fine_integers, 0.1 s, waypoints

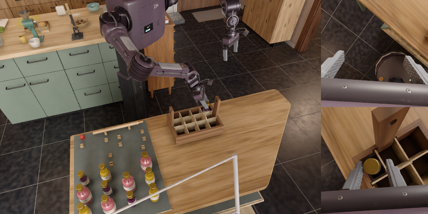R 508 13 122, 43 24 -87, 48 -87 0, 42. L 473 314 283, 17 -1 -99, -3 -100 0, 110. Base. Camera 947 -859 1070, -48 52 -71, 77 64 -5
50832,1324,12164,-28277,-7309,-7474,4178,47275,31438,28298,31264,-514,2689,11000,0,0,0

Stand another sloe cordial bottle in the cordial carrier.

51345,-853,16164,-28268,-7115,-7540,4178,47357,31366,28222,31179,-358,2657,11000,-11,12,1
